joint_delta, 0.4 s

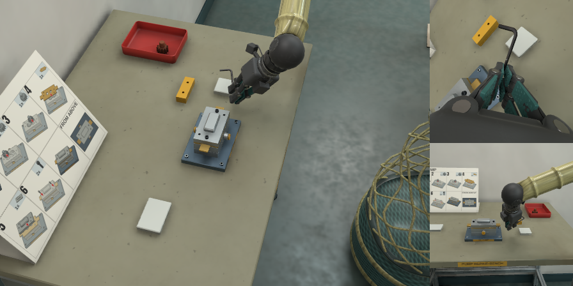R joints 120 23 62 108 79 78 167, 781 -36 75, 49 -26 -83, -87 -18 -46, 4. Torso joints 504. Camera 931 1039 1132, -6 -65 -76, -100 8 0

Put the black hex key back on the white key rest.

R491513508499498496541496
